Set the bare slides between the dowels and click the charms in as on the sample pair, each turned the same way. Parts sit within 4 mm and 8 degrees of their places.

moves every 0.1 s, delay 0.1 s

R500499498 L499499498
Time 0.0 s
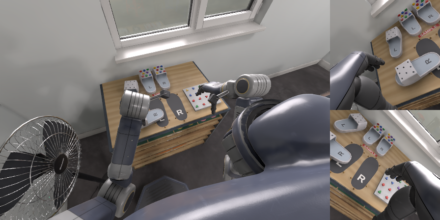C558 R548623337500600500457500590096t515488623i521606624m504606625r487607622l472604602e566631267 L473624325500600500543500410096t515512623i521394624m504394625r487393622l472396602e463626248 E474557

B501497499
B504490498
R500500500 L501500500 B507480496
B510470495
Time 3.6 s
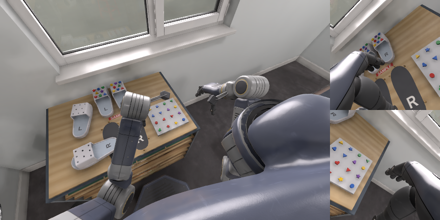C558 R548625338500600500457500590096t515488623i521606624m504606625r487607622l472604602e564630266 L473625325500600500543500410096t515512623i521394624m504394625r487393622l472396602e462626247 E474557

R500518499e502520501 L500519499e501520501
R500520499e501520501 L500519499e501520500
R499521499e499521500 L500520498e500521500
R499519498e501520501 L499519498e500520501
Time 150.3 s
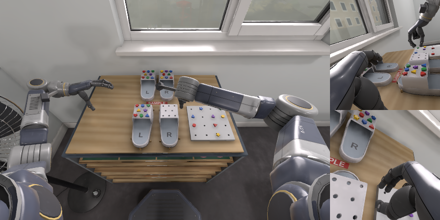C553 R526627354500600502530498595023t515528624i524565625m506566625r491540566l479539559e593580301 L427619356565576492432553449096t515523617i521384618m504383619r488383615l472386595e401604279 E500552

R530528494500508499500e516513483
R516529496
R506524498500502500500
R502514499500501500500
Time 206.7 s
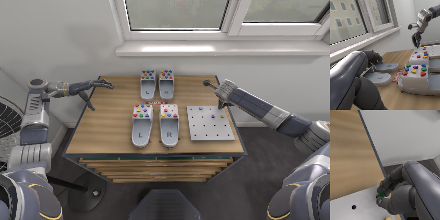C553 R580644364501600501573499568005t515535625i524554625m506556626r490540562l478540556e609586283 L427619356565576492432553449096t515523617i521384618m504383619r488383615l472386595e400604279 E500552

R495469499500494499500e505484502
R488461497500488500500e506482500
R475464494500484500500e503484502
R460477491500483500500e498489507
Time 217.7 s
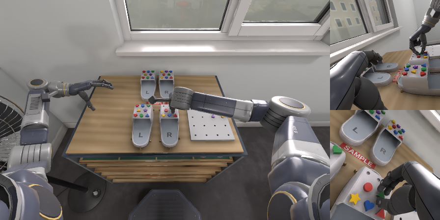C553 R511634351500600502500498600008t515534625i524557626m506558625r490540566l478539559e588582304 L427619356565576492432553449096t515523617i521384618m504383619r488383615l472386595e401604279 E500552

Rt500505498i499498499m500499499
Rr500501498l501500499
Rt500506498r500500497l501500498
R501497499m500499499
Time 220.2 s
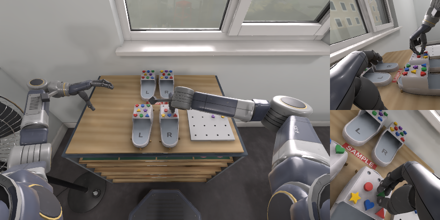C553 R511634351500600502497498600005t515536625i524556626m506557625r490540563l479539557e589581303 L427619356565576492432553449096t515523617i521384618m504383619r488383615l472386595e401604279 E500552

Rt500499500i500501500m500501500
Rt500498500i500502500m500502500
Rt500497500i500504500m500504500
Rt500495500i500505500m500505500
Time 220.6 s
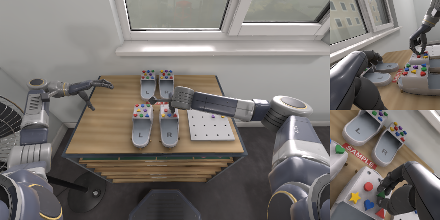C553 R511634351500600502497498600008t515535625i524557626m506559625r490540563l479539557e589581303 L427619356565576492432553449096t515523617i521384618m504383619r488383615l472386595e401604279 E500552

Ri500507500m500506500r500500502l500500501
Ri500505500m500503500l500500502
Ri500502500m500501500r500500502
Rm500499500r500500502l500500502
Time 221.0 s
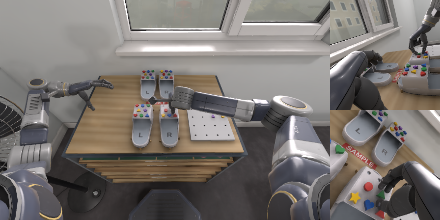C553 R511634351500600502497498600019t515530625i524564626m506564625r490540564l478539558e589581303 L427619356565576492432553449096t515523617i521384618m504383619r488383615l472386595e401604279 E500552

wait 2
R501493499
R501487501l501500500e499491503
R501490510499501500500e496490505
R501498517499503500500
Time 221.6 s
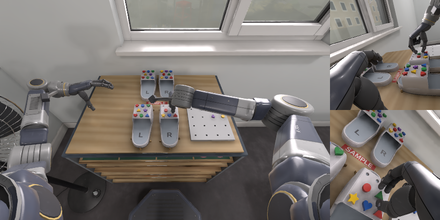C553 R511631351500600502497498600018t515530625i524563626m506563625r490540566l478539559e589579304 L427619356565576492432553449096t515523617i521384618m504383619r488383615l472386595e401604279 E500552

R501507513
R501512504
R501515499
R501520498
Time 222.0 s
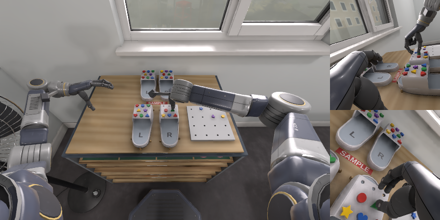C553 R511632357500600501499499600019t514529625i524563626m506563625r490540566l479539559e587579305 L427619356565576492432553449096t515523617i521384618m504383619r488383615l472386595e401604279 E500552

R502520499t501501500
Rt502500500
Rt503499501
hold
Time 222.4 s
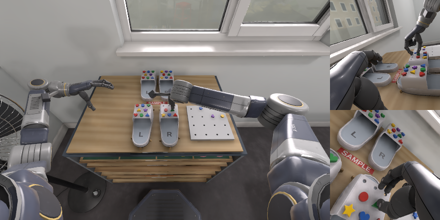C553 R510633358499600501499499600017t513531624i524563626m506563625r490540566l479539559e587580306 L427619357565576492432553449096t515523617i521384618m504383619r488383615l472386595e401604281 E500552

R503518500t504497501i500502499m500502500
R503510500
R505500499t504497502i500502500e502496500
R512487498501502499500t504497502
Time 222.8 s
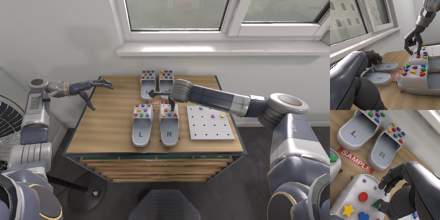C553 R511633358499600500499500600020t514530623i524564625m506565625r490540566l479539559e587580306 L427619357565576492432553449096t515523617i521384618m504383619r488383615l472386595e401604280 E500552

R522476496502504500500t502497501
R536478494502506500500t499500500
R547489493501507500500t498501499e532494480
R552499494500508500500e534497475
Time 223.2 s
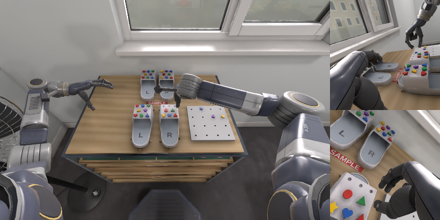C553 R520626355500600501505499600024t517527625i524566626m506565625r490540566l479539559e594577301 L427619356565576492432553449096t515523617i521384618m504383619r488383615l472386595e401604278 E500552

R552503495500508500500e532501472
R551504495500507500500t499500500e529504470
R551504495500507500500e527502469
R551505494500507500500e525500468
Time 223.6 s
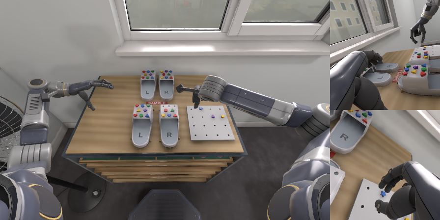C553 R542626354500600501516499599022t516528624i524566626m506565625r490540566l479539559e608577289 L427619356565576492432553449096t515523617i521384618m504383619r488383615l472386595e400604279 E500552

R549508494500508500500
R540518495500507500500
R529528497499506500500
R516529498500504499500
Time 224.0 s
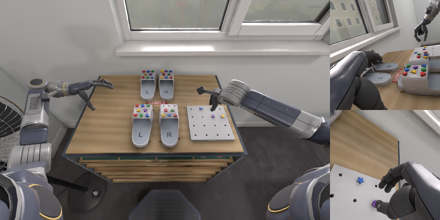C553 R562631352500600501527499596023t515528624i524565626m506565625r490540566l479539559e617579275 L427618356565576492432553449096t515523617i521384618m504383619r488383615l472386595e400604279 E500552

R506524499500502499500e498510497
R501514499e498504501
hold
hold
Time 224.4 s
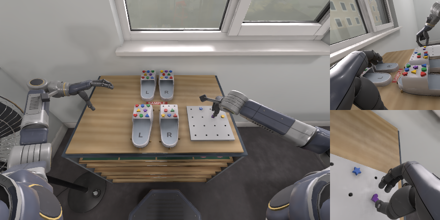C553 R567641351501600501531499595023t515528624i524565626m506565625r490540566l479539559e617583272 L427619356565576492432553449096t515523617i521384618m504383619r488383615l472386595e400604279 E500552

hold
hold
R500506499501505500500
R500512499501508500500
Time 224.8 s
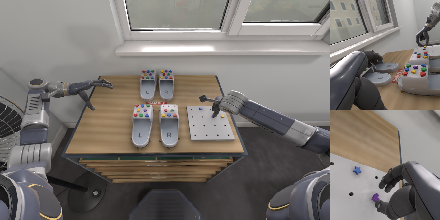C553 R567641351501600501531499595023t515528624i524565626m506565625r490540566l479539559e617583272 L427619356565576492432553449096t515523617i521384618m504383619r488383615l472386595e400604279 E500552

R500513499501507500500
R500510499
R500507499500501500500
R500505499
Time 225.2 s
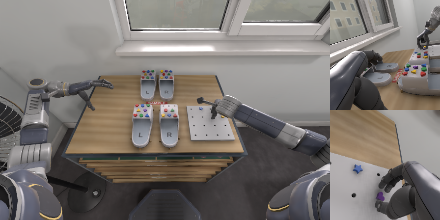C553 R566646351501600502539498592023t515528624i524565626m506565625r490540566l479539559e615588273 L427619356565576492432553449096t515523617i521384618m504383619r488383615l472386595e400604279 E500552

R500503499
hold
hold
Rt500504500i500495500m500496500
Rt500505500i500494500m500495500
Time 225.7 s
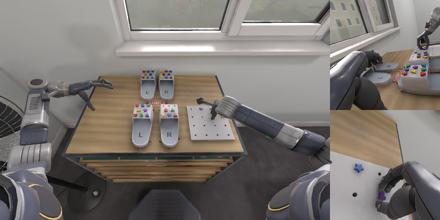C553 R566647351500600502539498592022t515528624i524565626m506565625r490540566l479539559e615589273 L427619356565576492432553449096t515523617i521384618m504383619r488383615l472386595e401604279 E500552

Ri500494500m500495500
Rt500506500i500494500m500495500
Rt501506500i500494500m500495500
Rt501506500i500493500m500495500
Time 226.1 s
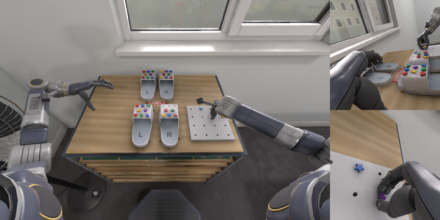C553 R566647351500600501539499592014t514531625i524559626m506560626r490540566l479539559e615589273 L427619356565576492432553449096t515523617i521384618m504383619r488383615l472386595e401604279 E500552

Rt501503499m500499499
Rt501506498i499498498m500498498r500500499l500500499
R500502499i499499498r500500498l500500498
R500498499t501508498i499498499m500496499r500500497
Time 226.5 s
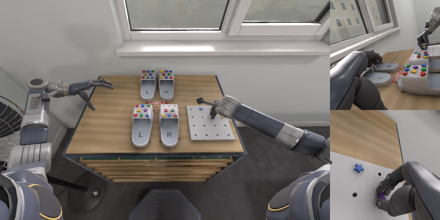C553 R566647352500600501539498592010t515532625i525554626m506558625r490540566l479539559e615588273 L427619356565576492432553449096t515523617i521384618m504383619r488383615l472386595e401604279 E500552

R501494499l500500498
R501494499
R500496499
hold
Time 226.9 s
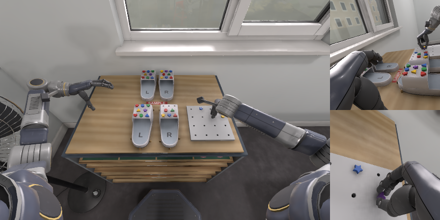C553 R566646351501600501539498592009t515533625i524555626m507558626r490540563l479539557e615588273 L427619356565576492432553449096t515523617i521384618m504383619r488383615l472386595e400604279 E500552

hold
hold
hold
R500495499t500507499r500501499e501494503
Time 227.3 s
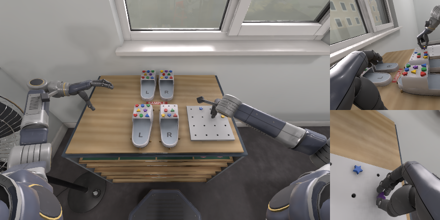C553 R566645351501600502539498592009t515533625i524555626m507558626r490540563l479539557e615588273 L427619356565576492432553449096t515523617i521384618m504383619r488383615l472386595e400604279 E500552

R500488499
R500480499500498500500
R500474499500496500500
R497470499500490500500
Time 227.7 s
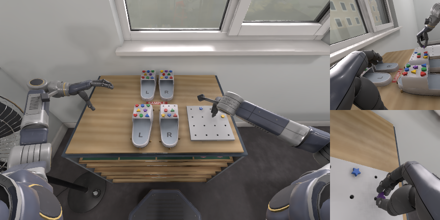C553 R566640351500600502538498592008t515533625i524555626m507558626r490541562l479539557e616585274 L427619356565576492432553449096t515523617i521384618m504383619r488383615l472386595e400604279 E500552

R492469500500484500500e507479499
R484473502500481500500e504478504
R477479503500481501500
R471487503500481501500
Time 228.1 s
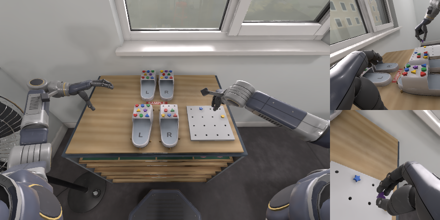C553 R562628352501600502518498598008t515533625i524555626m507558626r490541562l479539557e619577274 L427619356565576492432553449096t515523617i521384618m504383619r488383615l472386595e400604279 E500552

R468494504500481500500
R466497504500481500500
R466499504500482500500e490498517
R467499503500482500500e490495517
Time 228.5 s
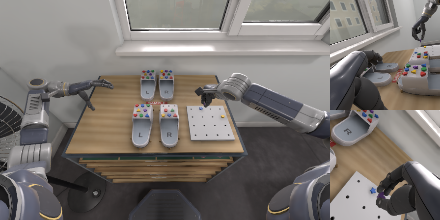C553 R549625354500600501490499599008t515533625i524555626m507558626r490541562l479539557e616575279 L427619356565576492432553449096t515523617i521384618m504383619r488383615l472386595e400604279 E500552

R467499503500481501500e488497517
R467499504501481501500e487498517
R467499504501482500500
R467499503500482500500
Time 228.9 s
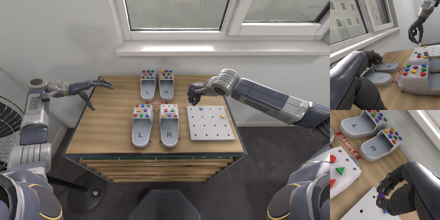C553 R534624356499600501462499593008t515533625i524555626m507558626r490541562l479539557e611573287 L427619356565576492432553449096t515523617i521384618m504383619r488383615l472386595e400604279 E500552

R466499504500481501500
R467499504500481501500
R468500503500482500500e479501518
R469501503500488500500e479500517
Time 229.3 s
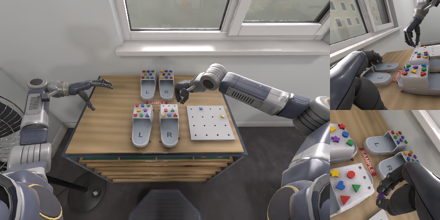C553 R519624358499600501438499578008t515533625i524555626m507558626r490541562l479539557e603573295 L427619356565576492432553449096t515523617i521384618m504383619r488383615l472386595e401604279 E500552

R472503503e480501515
R480506502501499501500e485503510
R489508500
R497506499
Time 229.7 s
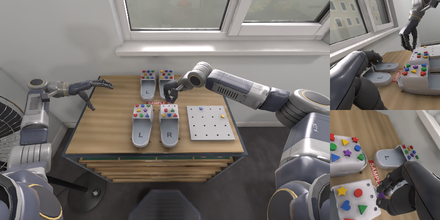C553 R508626360499600501429499571008t515533625i524555626m507558626r490541562l479539557e595574301 L427619356565576492432553449096t515523617i521384618m504383619r488383615l472386595e401604279 E500552

R500502499500500500500
R501499499
hold
R501500499500499500500
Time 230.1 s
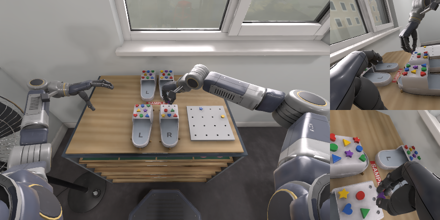C553 R506628360499600501429499571008t515533625i524555626m507558626r490541562l479539557e594574302 L427619356565576492432553449096t515523617i521384618m504383619r488383615l472386595e401604279 E500552

R501505499500494500500t499507498
R501509498500489500500
R501509498500491500500
R502507499
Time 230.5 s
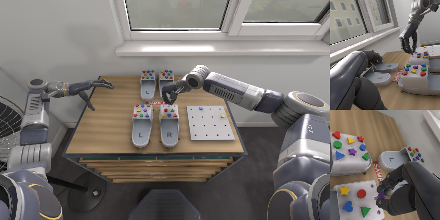C553 R506630360499600500423499564008t514533625i524555626m507558626r490541562l479539557e594576301 L427619356565576492432553449096t515523617i521384618m504383619r488383615l472386595e401604279 E500552

R501507499
R501507499
hold
hold
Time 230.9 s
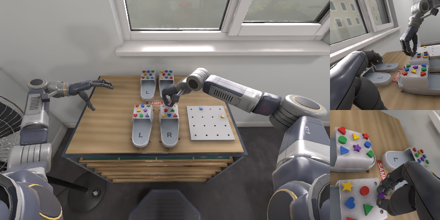C553 R507633360499600500422499562008t514533625i524555626m507558626r490541562l479539557e594579301 L427619356565576492432553449096t515523617i521384618m504383619r488383615l472386595e401604279 E500552

hold
Rt500503499i500498499m500498499
Rt500499500i500499500m500499500
Rt500498500i500502500m500502500
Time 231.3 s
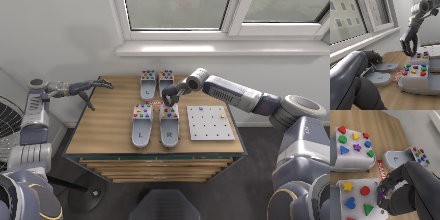C553 R507633360499600500422499562007t514534625i524555626m507558626r490541562l479539557e594579301 L427619356565576492432553449096t515523617i521384618m504383619r488383615l472386595e401604279 E500552

Rt500497500i500503500m500503500
Rt500496500i500504500m500504500
Rt500496500i500509500m500506500r500500501l500500501
Rt501498500i499507500m500504500r500500502l500500502
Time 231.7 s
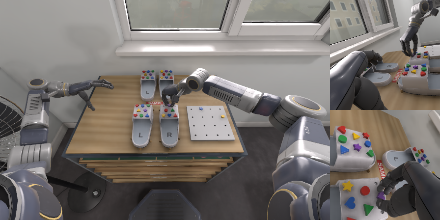C553 R507633360499600500422499562013t514531625i525558626m507560626r490541562l479539557e594579301 L427619356565576492432553449096t515523617i521384618m504383619r488383615l472386595e401604279 E500552

Rt501500499i499504499m500502499
Rr500500502l500500502
Rt501501500m500499500r500500502
hold
Rr500499501
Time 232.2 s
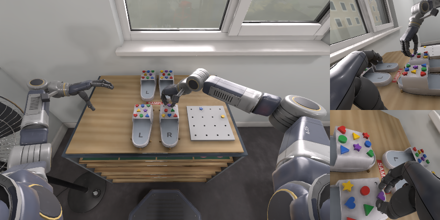C553 R507633360499600500422499562019t515530625i524564625m507564626r490541565l478539559e594579301 L427619356565576492432553449096t515523617i521384618m504383619r488383615l472386595e401604279 E500552

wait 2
R500500499501504500500
R500501499501509500500
R501501499500512500500e499496502
R501501500500511500500
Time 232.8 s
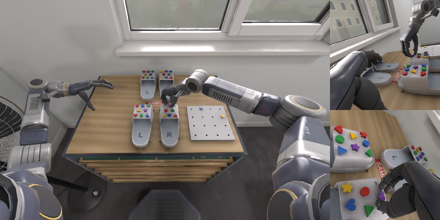C553 R506634360499600501426498567019t515530625i524564625m507563626r490540566l478539559e594579301 L427619356565576492432553449096t515523617i521384618m504383619r488383615l472386595e401604279 E500552

R500500500500507500500
hold
hold
hold
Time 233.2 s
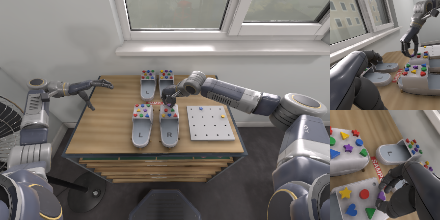C553 R506634360499600501434499575019t515530625i524564625m507563626r490540566l478539559e593577301 L427619356565576492432553449096t515523617i521384618m504383619r488383615l472386595e401604279 E500552

Rt500506499i500496500m500494499
hold
Rt500506500i500496500m500494500
R501500499t500499500i500495500m500498500
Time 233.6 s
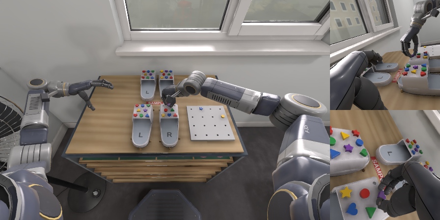C553 R506634360499600501434499575012t515533624i524561625m507559625r490540566l478539559e593577302 L427619356565576492432553449096t515523617i521384618m504383619r488383615l472386595e401604279 E500552

Rt500502499i500499499r500500499
Rt500503499r500501498l501500498
R501500498500498500500t500506498i499499499m499498499
R501499498500494500500t500505499r500500498l501500498
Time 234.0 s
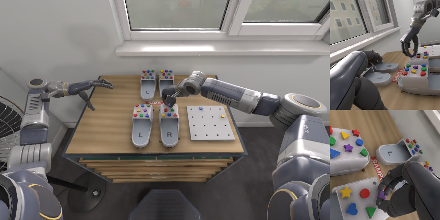C553 R507634360499600501433499574011t515533624i524560625m507558625r490540565l479539558e593577301 L427619356565576492432553449096t515523617i521384618m504383619r488383615l472386595e401604279 E500552

R501499499500492500500r500500498l500500498
R500498499500491500500m500498499
R500498499500493500500
hold
